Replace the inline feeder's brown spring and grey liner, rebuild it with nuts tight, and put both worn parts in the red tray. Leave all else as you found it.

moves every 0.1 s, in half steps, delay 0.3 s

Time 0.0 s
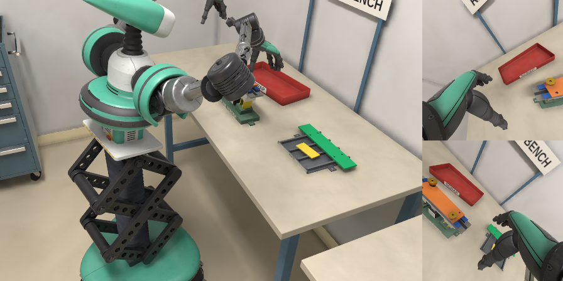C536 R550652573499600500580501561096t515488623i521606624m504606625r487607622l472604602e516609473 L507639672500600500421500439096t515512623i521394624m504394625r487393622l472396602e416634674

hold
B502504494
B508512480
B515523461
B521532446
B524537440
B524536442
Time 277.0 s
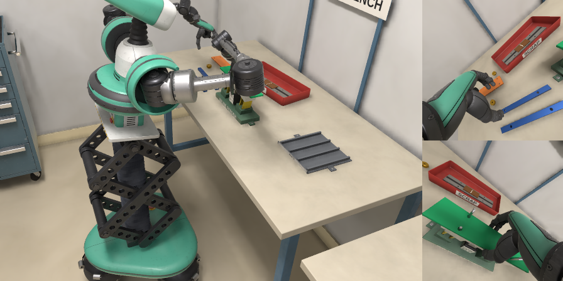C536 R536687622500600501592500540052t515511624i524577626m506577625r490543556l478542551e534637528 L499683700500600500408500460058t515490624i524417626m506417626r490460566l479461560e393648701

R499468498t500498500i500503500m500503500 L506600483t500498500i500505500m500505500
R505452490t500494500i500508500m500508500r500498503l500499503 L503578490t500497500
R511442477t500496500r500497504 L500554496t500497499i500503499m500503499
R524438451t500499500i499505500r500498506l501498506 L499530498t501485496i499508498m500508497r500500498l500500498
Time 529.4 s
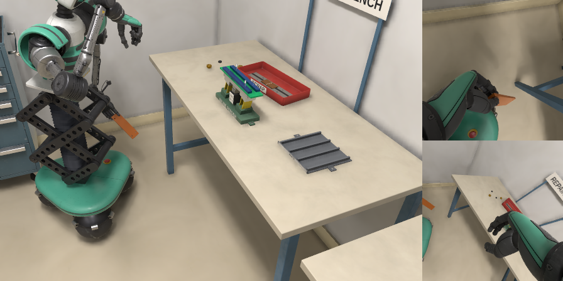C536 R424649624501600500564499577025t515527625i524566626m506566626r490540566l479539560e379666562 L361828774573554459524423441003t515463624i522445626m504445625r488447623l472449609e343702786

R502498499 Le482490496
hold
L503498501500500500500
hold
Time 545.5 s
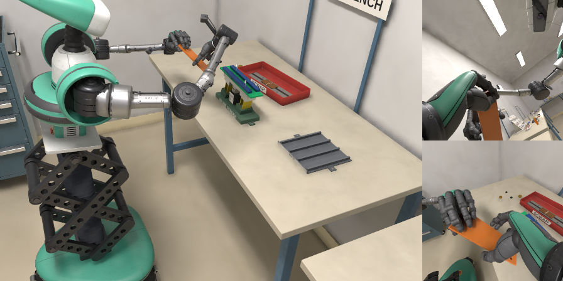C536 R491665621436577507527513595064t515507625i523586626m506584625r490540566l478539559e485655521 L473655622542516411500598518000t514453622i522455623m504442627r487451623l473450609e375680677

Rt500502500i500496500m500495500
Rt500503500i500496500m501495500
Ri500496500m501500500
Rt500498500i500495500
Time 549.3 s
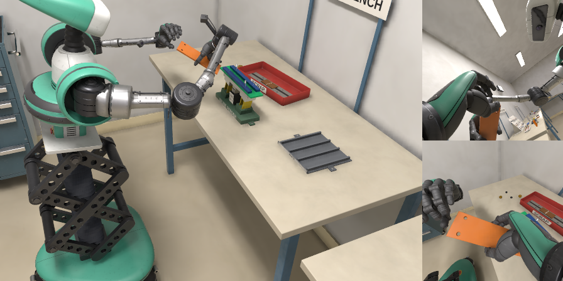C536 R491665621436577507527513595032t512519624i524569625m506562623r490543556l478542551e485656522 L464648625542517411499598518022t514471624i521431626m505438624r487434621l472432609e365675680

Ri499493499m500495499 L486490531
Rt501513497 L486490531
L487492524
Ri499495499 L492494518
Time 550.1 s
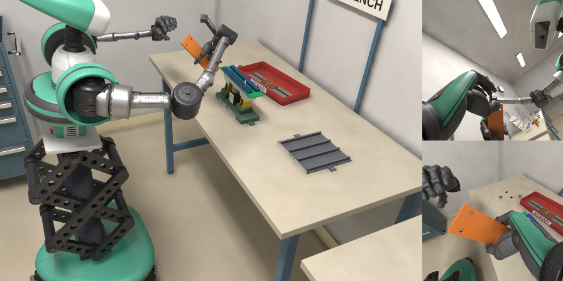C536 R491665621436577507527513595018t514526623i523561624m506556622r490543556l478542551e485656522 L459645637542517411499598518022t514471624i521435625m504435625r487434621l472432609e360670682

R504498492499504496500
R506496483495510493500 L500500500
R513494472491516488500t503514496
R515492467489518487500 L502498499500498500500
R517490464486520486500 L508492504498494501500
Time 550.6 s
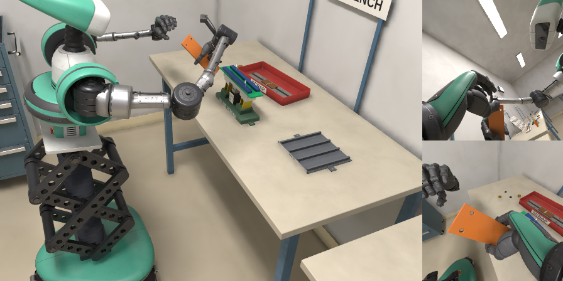C536 R492665620438578508529514595018t514526623i523561624m506556622r490543556l478542551e485655521 L458645638542517411499598518022t514471624i521435625m504435625r487434621l472432609e360670682

R517492466486520486500 L517488511496488501500
R517492466488522485500 L531480521496480501500
R517492464488522485500 L542472527495472504500
R517492464486520484500e498474471 L547468530493466505500
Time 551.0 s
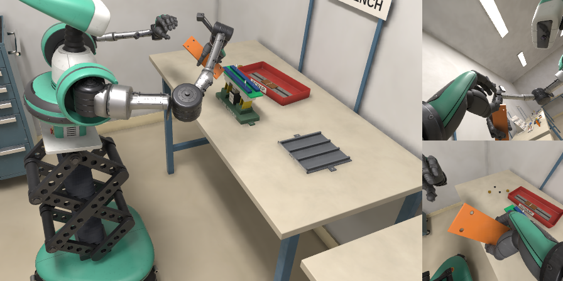C536 R495664613446584509543518588018t515526623i523562624m506556622r490543556l478542551e486653514 L460644638544516412498599517022t514471624i521435625m504435625r487434621l472432609e360670682

R517494464486520486500e497474475 L547468530493466505500
R517492466488520485500e497476474 L545472535494466507500
R517494464488520485500 L544478537495466508500
R520496463486520486500 L540480541495466508500
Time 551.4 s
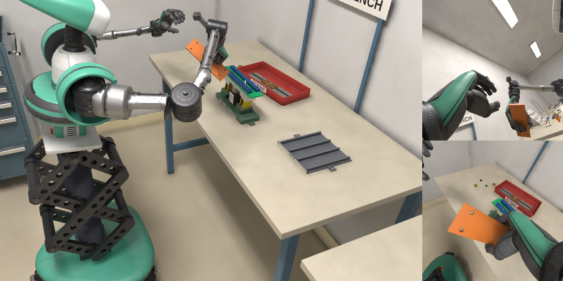C536 R499663606457590508558520579018t515526623i523562624m506556622r490543556l478542551e485649507 L469638644560514422493599512022t514471624i521435625m504435625r487434621l472432609e360669682

R523498458486522486500 L539480543495466508500
R526504450486522486500 L536484544495466510500
R531506444487520483500 L534488545498468511500
R535510438486520484500 L527492545499468513500
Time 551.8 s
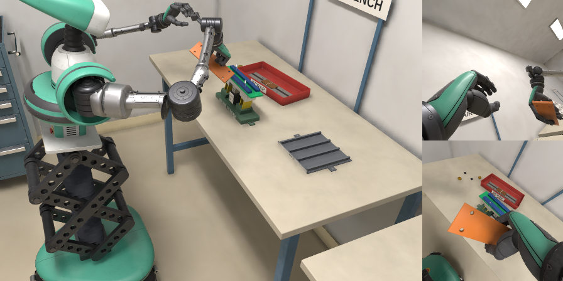C536 R504663599467594506571520568018t515526623i523562624m506556622r490543556l478542551e485644502 L479634653576515437485599506022t514471624i521435625m504435625r487434621l472432609e360668682

R537512437486520486500 L525496546497468516500
R539514437486520486500 L524498547498470518500
R539514437488520485500e489494464 L522500547498470518500
R538514435486522486500m499498499 L516506549498470518500
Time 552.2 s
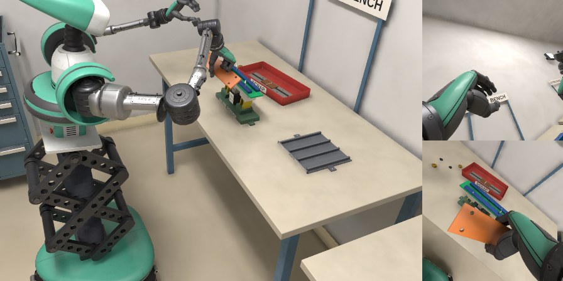C536 R511665586479598501582517554018t515526623i523562624m506556622r490543556l478542551e483643495 L486632663587522456476597500022t514471624i521435625m504435625r487434621l472432609e359667682

R537512437486522486500 L510510545499472520500
R539512437486520486500 L506512547499474522500
R539516437488520485500 L506514545499474522500
R537524439489516487500 L501516542499476522500
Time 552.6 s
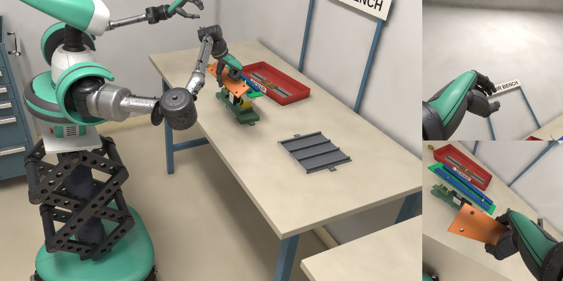C536 R519668573488599494591513540017t515526623i523562624m506556621r490543556l478542551e481643488 L490633674591533474464593492022t514471624i521435625m504435625r487434621l472432609e358662683

R535528445492512490500 L497516537499478522500
R534536449495508493500 L490518538500480523500
R537544450497506497500 L486526537501480525500
R538552448497504497500 L482528539500480528500
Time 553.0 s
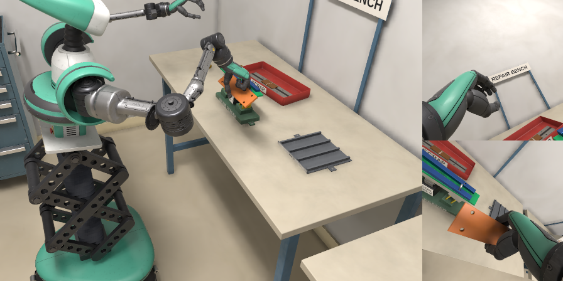C536 R528672560497599487596507527017t515526623i523561624m505555621r490543556l478542551e479644482 L491637684588546489452586484022t514471624i521435625m504435625r487434621l472432609e355653684

R540554447e482510468 L481532535498480530500
R538554448499502498500 L477530530498482530500
R538552448499504498500 L471532526499484532500
R539554449i500496500 L467532525499486532500
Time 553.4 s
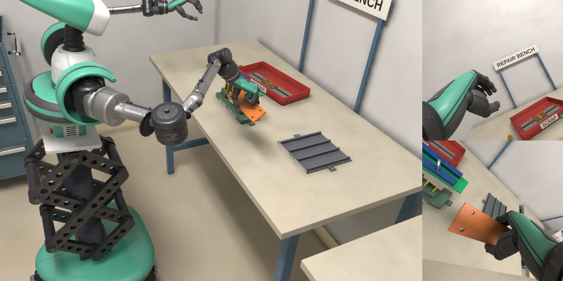C536 R536682550499599485597505523017t515526623i523561624m505555621r490543556l478542551e476647476 L487643692579561501441577475022t514471624i521435625m504435625r487434621l472432609e352644684

R539552449499502496500 L464534524497488533500
R537550450499502496500 L462534518497488531500
R534548453i499493499 L456532514497490533500
R527538464499502498500 L452530509495492534500
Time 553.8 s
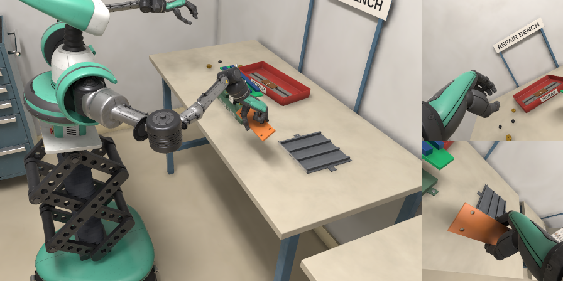C536 R544693539499599485598504521018t515526623i523563624m505555621r490543556l478542551e473650470 L481650698563577508428561467022t514471624i521435625m504435625r487434621l472432609e350643683

R517524477 L450530508495494534500
R509510488 L448532504495496534500
L446530503493496534500
Rt501515496i499494498m500501500 L442526498493498534500
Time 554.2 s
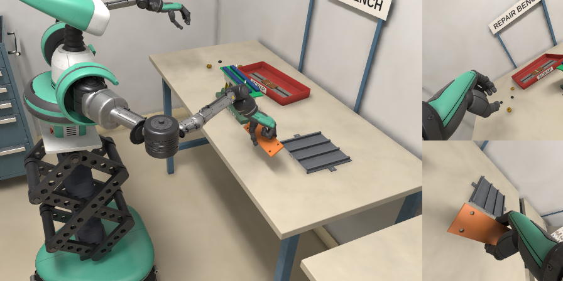C536 R550702530500599484598503520018t515526623i524562625m505555621r490543556l478542551e471652468 L471658701542590509419542460022t514471624i521435625m504435625r487434621l472432609e348643683

R498498501 L440524494493500534500
L443522491493502532500
L448518491493502528500
L462514495495502521500
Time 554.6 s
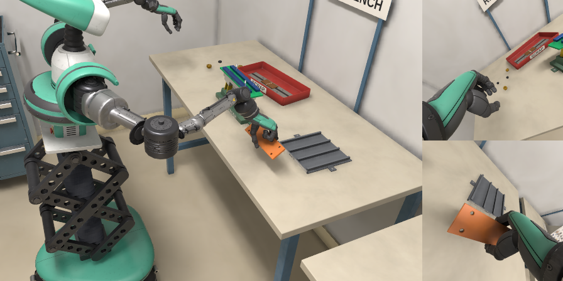C536 R551703529501599484598503520018t515526623i524562624m505555621r490543556l478542551e471653467 L458664701520598506412520457022t514471624i521435625m504435625r487434621l472432609e346644682

L475510496497500514500
L489504498498500507500
hold
hold
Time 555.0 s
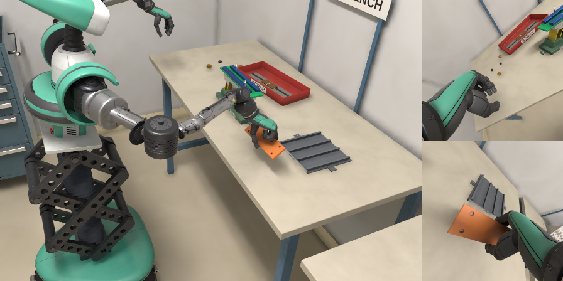C536 R551703529501599484598503520018t514526623i523561624m505556621r490543556l478542551e470653467 L448668699502600501409503458022t514471624i521435625m504435625r487434621l472432609e344644682

hold
L498500501 B502500500
B506500500
Rt503515496i499496499m500499499 B513499500
B519498499
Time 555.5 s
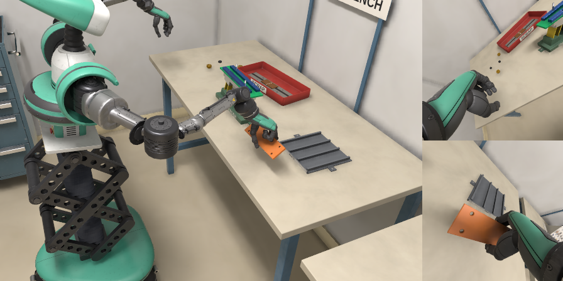C536 R551703529501599484598503520018t514526623i523561624m505556621r490543556l478542551e471653467 L447668699500600501409501458022t514471624i521435625m504435625r487434621l472432609e344644682

B526498499
B531498499
B535498499
B538497499
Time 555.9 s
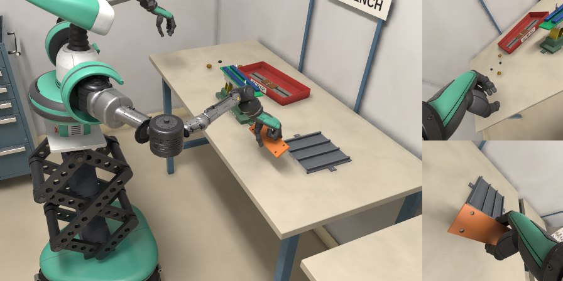C536 R556703531501599484598502520018t514526623i523562624m505555620r490543556l478542551e475653469 L452668701501600501409501458022t514471624i521435625m504435625r487434621l472432609e348644683

B540497499
B542497499
Rm501500501 B542497498
B541497498
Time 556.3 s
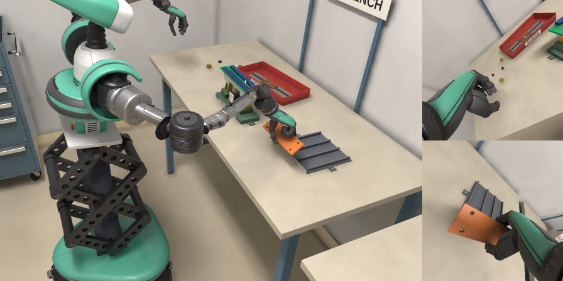C536 R570703536501599484598502519018t515526623i523562624m505555620r490543556l478542551e487653474 L467668706500600501409501458022t514471624i521435625m504435625r487434621l472432609e362644689

B539497499
R497498499 B537497499
L497498499 B533497499
B528498499
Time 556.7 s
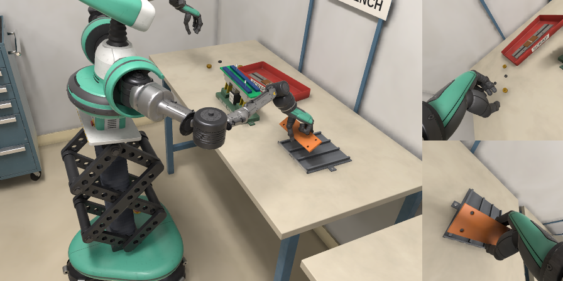C536 R587703542500599484598503519018t515526623i523562624m506556621r490543556l478542551e503653479 L484669712500600501409500458022t514471624i521435625m504435625r487434621l472432609e379644695

B522499500
B516499500
B510499499
hold
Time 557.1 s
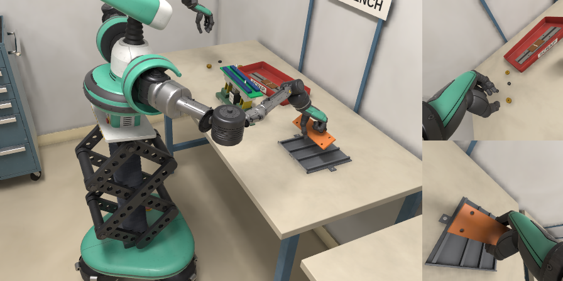C536 R599704546500599484598503519018t515526623i523562624m506556621r490543556l478542551e516653484 L497669716500600501409500459022t514471624i521435625m504435625r487434621l472432609e392644700

hold
hold
hold
hold
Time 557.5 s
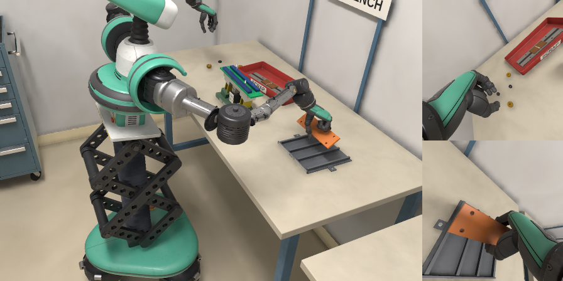C536 R602704547500599484598503519018t515526623i523562624m506556621r490543556l478542551e520653486 L500669718500600501409500459022t514471624i521435625m504435625r487434621l472432609e397644702

hold
hold
hold
R498514501
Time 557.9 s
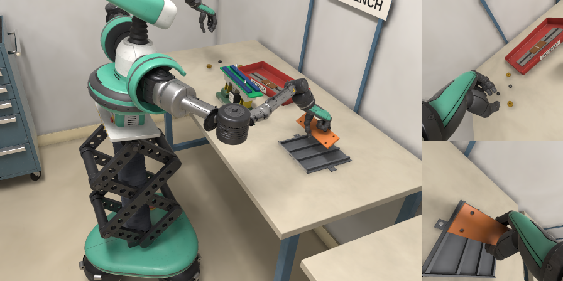C536 R602703547501599484598503519018t515526623i523562624m506556621r490543556l478542551e520653485 L500668717500600501409501459022t514471624i521435625m504435625r487434621l472432609e397644701

R500530500
R500544500
R500544500t504515496m499499499
R498538501
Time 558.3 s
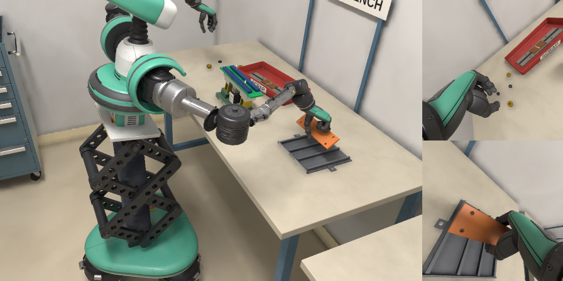C536 R601705547500599484598503519018t515526623i523562624m506556621r490543556l478542551e520653486 L500668717500600501409501459022t514471624i521435625m504435625r487434621l472432609e397644702

R500524500
R500512500
hold
hold
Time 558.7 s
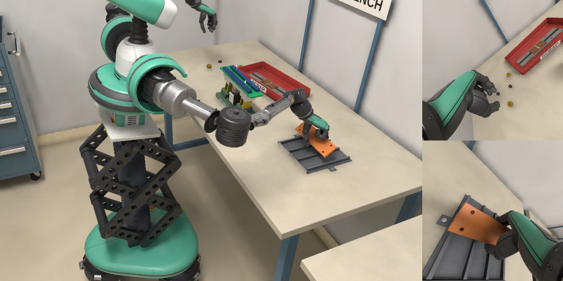C536 R602714547500599484598503519018t516526623i523562624m506555621r490543556l478542551e520656486 L500668717500600501409501459022t514471624i521435625m504435625r487434621l472432609e397644702

hold
R498500501t501515496
R500502500
R500506500
R500506500
R500506500
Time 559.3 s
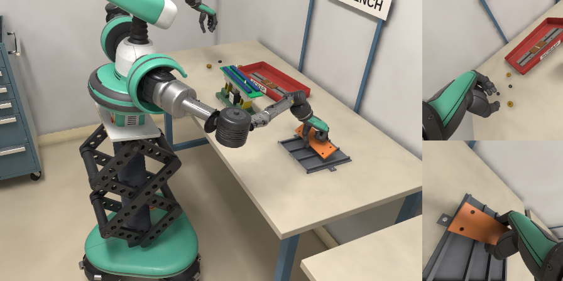C536 R602715547501599484598503519018t516526623i523562624m505555621r490543556l478542551e521656486 L500668717500600501409501459022t514471624i521435625m504435625r487434621l472432609e397644702

R500506500
R500506500
R498506501
R498506501
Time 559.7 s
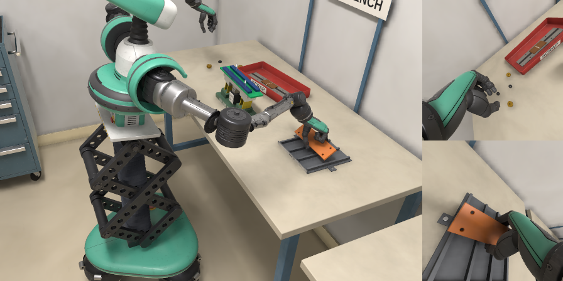C536 R602716547501599484598503519018t515526623i523562624m505555621r490543556l478542551e521656486 L500668717500600501409501459022t514471624i521435625m504435625r487434621l472432609e397644702

R500506500
R500506500
R500506500
R498504501
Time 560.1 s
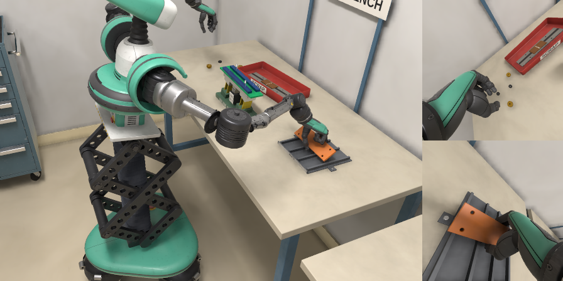C536 R602718547501599484598503519018t515526623i523562624m505555621r490543556l478542551e521657486 L500668717500600501409501459022t514471624i521435625m504435625r487434621l472432609e397644702

R500504500
R500506500
R500498500
Rt501515496i499497500
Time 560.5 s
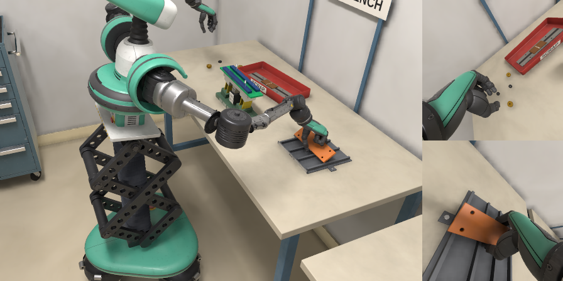C536 R602719547501599484598502519017t515526623i523562624m505555621r490543556l478542551e521657487 L500668717500600501409501459022t514471624i521435625m504435625r487434621l472432609e397644702

hold
hold
hold
hold
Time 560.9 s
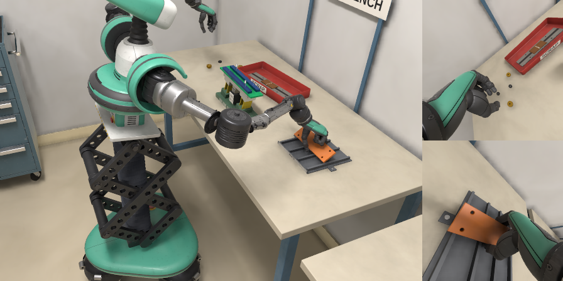C536 R602719547501599484598502519017t515526623i523562624m505555621r490543556l478542551e521657487 L500668717500600501409501459022t514471624i521435625m504435625r487434621l472432609e397644701

R500500500t501512497
Rt500505499i500498500
Rt500499500i500501500m500501500
Ri500502500
Rt501499500i500503500m500503500
Rt501499499i500503500m500503500
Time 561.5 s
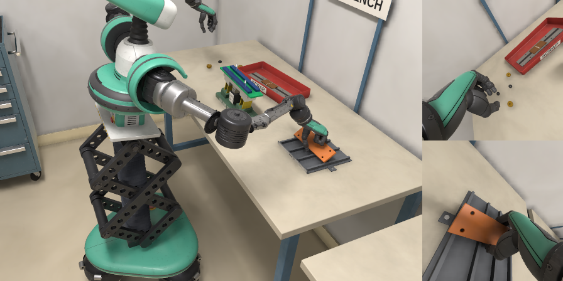C536 R602719547501599484598502519018t514525623i523562624m505555621r490543556l478542551e521657487 L500668717500600501409501459022t514471624i521435625m504435625r487434621l472432609e397644702

Rt500496500i500507501m500507501r500500501l500500501
Rt500489500i500515501m500517503r500499502l501498503
Rt500484501i501524501m501523504r500498506l501497504
Rt501483501i501529499m501524503r500499504l500499503
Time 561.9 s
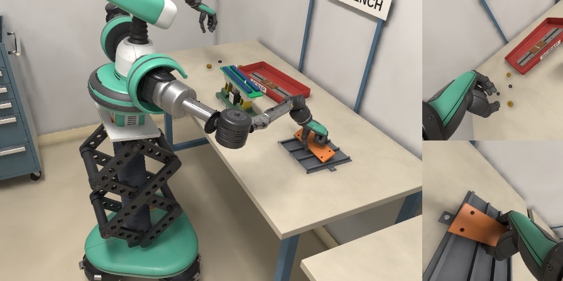C536 R602719547501599484598502519023t515523623i523564624m505558621r490543556l478542551e521657487 L500668717500600501409501459022t514471624i521435625m504435625r487434621l472432609e397644702

Rt501484501i501531497m501524502l500499502
Rt500491500i501524496m500520500r500500502l500500502
Rt500496500i500505500m500509500
Ri500491502m500504499r500500502l501500502
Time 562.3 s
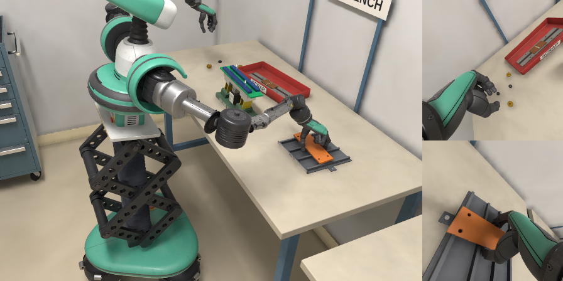C536 R602719547501599484598502519062t515507624i523587625m506581625r490541561l478540555e521657487 L500668717500600501409501459022t514471624i521435625m504435625r487434621l472432609e397644701

Ri500488503r500500502
Ri500492502m499501500r500500502l500500502
Ri500496501r500500502l500500502
Ri500496501m499500500
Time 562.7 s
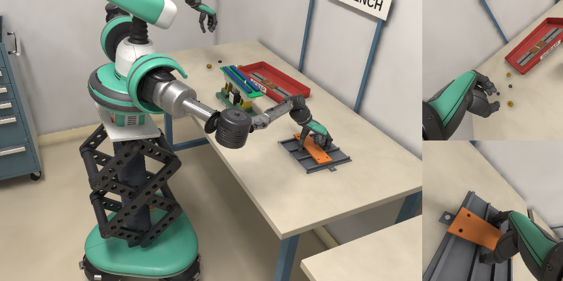C536 R602719547501599484598503519087t515498625i524603624m507597625r490541563l478539557e521657487 L500668718500600501409501459022t514471624i521435625m504435625r487434621l472432609e397644701

Rm499500500r500499501
Ri500497500
Ri500497500m499499500
hold
hold
hold
Rm499499500
hold
Rm499498500
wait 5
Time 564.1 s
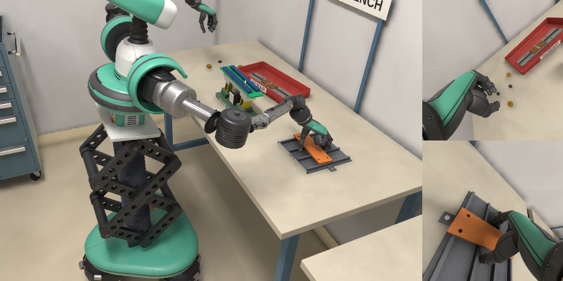C536 R602719547501599484598502519082t515498625i524595625m506595625r490540566l478539559e521657487 L500668718500600501409501459022t514471624i521435625m504435625r487434621l472432609e397644701

hold
hold
Ri500499501
Rm498499501
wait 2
Ri501499500m499499500
Rt500501500i501500500m500498500
Rt500504500i500498500m500496500
R499500498
hold
R500496500i500497500
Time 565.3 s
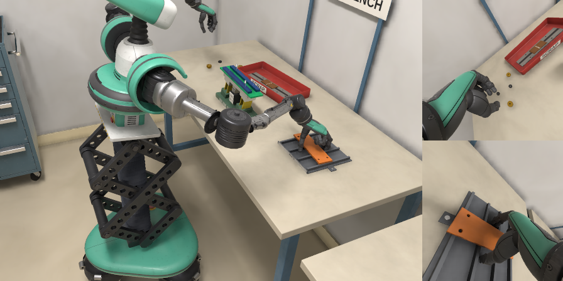C536 R602719547501599484598502519081t515499625i524595626m506595626r490540566l478539559e521657487 L500668718500600501409501459022t514471624i521435625m504435625r487434621l472432609e397644701

R500486500t500502500i500501500m500499499
R500472500t500508500i500498500m500496499r500500499l501500499
R500462500t501515500i500495500m500493499r500500497l501500497
R500462500503498501500t500498499i500498499m500501500r500500501l500500501
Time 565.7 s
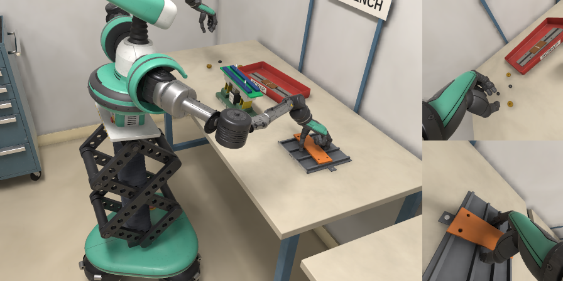C536 R602719547501599484598503519075t515502625i524593626m506592626r490540566l478539559e521657487 L500668717500600501409501459022t514471624i521435625m504435625r487434621l472432609e397644702

R500466500509490501500t500493500
R500472500516484503500i500502500r500500502l500500502
R502478499520482503500
R502484499518484502500
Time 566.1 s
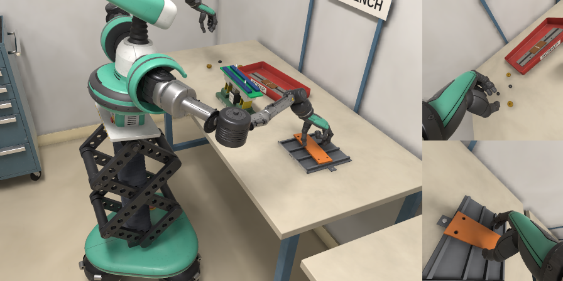C536 R602712547500599485598503520065t515509624i524590625m506588625r490540565l479539559e520656486 L500668717500600501409501459022t514471624i521435625m504435625r487434621l472432609e397644702

R500496500513488501500
R500506500
R500512500
R500510500502500499500
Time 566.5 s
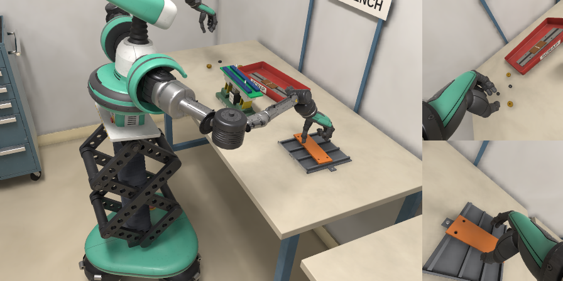C536 R602708548500600497595501532074t515503625i524592626m506591625r490540566l479539560e517655482 L500668717500600501409501459022t514471624i521435625m504435625r487434621l472432609e397644702

R500506500
hold
hold
hold
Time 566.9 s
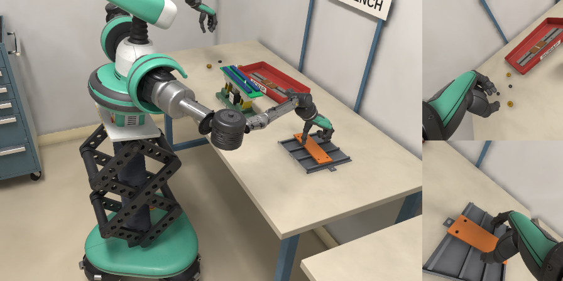C536 R602710548500600500594500533074t515502625i524591626m506591625r490540566l479539560e517655482 L500668717500600501409501459022t514471624i521435625m504435625r487434621l472432609e397644701

hold
R498514501t500504500i500496500m500496500
R497528503
R497536503500502500500
R500532500t500502500m500498500
R500522500t500508500i500497500m500495500r500501498l500500498
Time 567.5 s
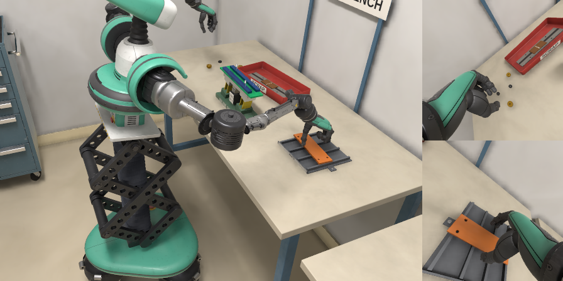C536 R602712548500600500594500533070t515504625i524589626m506589625r490540566l479539560e517655481 L500668717500600501409501459022t514471624i521435625m504435625r487434621l472432609e397644702

R499514498t500501500i500500499m500499500r500501500l500499500
Rt500507500i500496500m500497500r500500499l500500499
Rt500497500i500501500m500502500r500500501l500500501
Rm500502500
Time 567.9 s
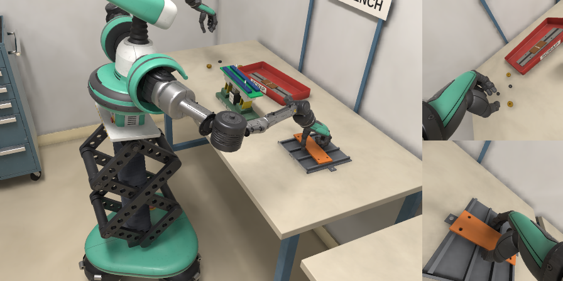C536 R602717548500600500595500532061t515510625i524586626m506585625r490540565l479539559e517657482 L500668717500600501409501459022t514471624i521435625m504435625r487434621l472432609e397644702

hold
Rt500502500i500497500m500497500
Ri500495500m500495500
Rm500495500
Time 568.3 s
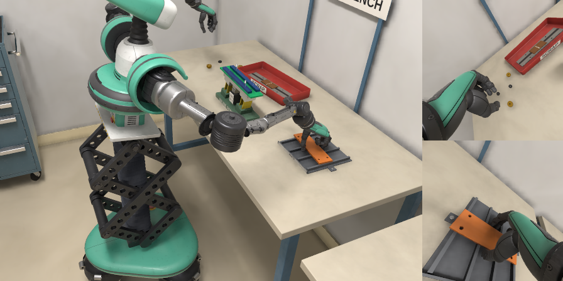C536 R602718548500600500595500532063t515508625i524587625m506586625r490541566l478539560e517657482 L500668717500600501409501459022t514471624i521435625m504435625r487434621l472432609e397644702

Rt500503500i500495500m500495500
Rt500503500i500495500m500495500
Rt500504500i500495500m500499500
Rt500502500i500499500m500499500
Rt500510499i500497499m500496499r500500498l501500498
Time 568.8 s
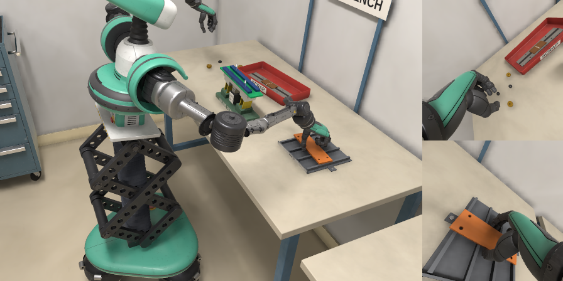C536 R602718548500600500595500532055t515511625i524581625m506581625r490541566l478539560e517657482 L500668717500600501409501459022t514471624i521435625m504435625r487434621l472432609e397644702

Rt501517498i499493499m500492498r500500497
Rt501519497i499491499m500491498l501500497
Rt501519497i499489499m500489498r500500497
Rt501519497r500500497l501500497
hold
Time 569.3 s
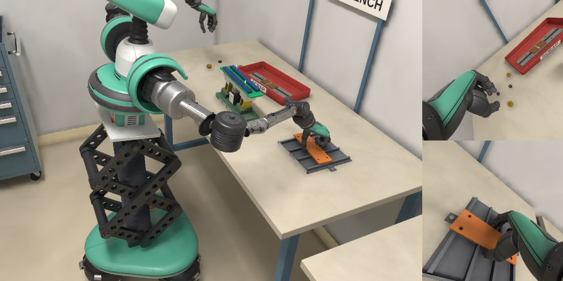C536 R602718548500600500595500532051t515513625i523579625m506579625r490541564l479539558e517657482 L500668717500600501409501459022t514471624i521435625m504435625r487434621l472432609e397644702

Rr500500497l500500498
Rl500500498
R500496500
R500486500r499501497l500501498
R500472500
